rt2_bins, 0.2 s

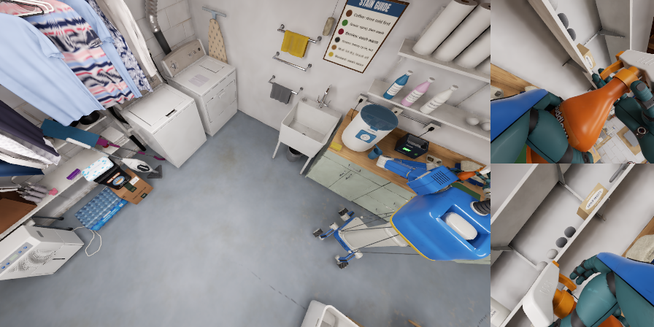R 539 42 1304, 16 98 8, 99 -16 -5, 77, tips 15 1 124, 21 92 125, 4 93 125. L 522 33 1197, 5 -100 0, -100 -5 1, 61, tips 15 -10 125, 21 -92 126, 5 -81 125. Base. Camera -1177 547 2350, 27 40 -88, 84 -55 1

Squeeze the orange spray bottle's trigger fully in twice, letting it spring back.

0 126 108 127 128 128 128 51 128 128 128 128 128 128 128 128 128 128 128 128 128 128 128 131 128 128 128 128 128 128 128 128 128 128 128 128
